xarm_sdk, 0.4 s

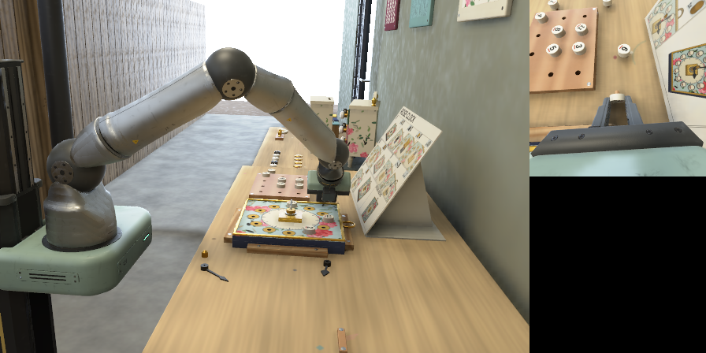R 582 345 16, -2 63 -78, 100 3 0, 25. Base. Camera 519 -937 453, -8 96 -28, 100 9 3
arm.set_servo_cartesian([582.0, 345.5, 16.4, -180.0, -39.1, 91.5])
arm.set_gripper_position(196)
base.move(0.0, 0.0, 0.0)

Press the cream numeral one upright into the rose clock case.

arm.set_servo_cartesian([579.4, 311.4, 58.7, -181.5, -25.1, 93.3])
arm.set_gripper_position(0)
base.move(0.0, -0.2, 0.0)
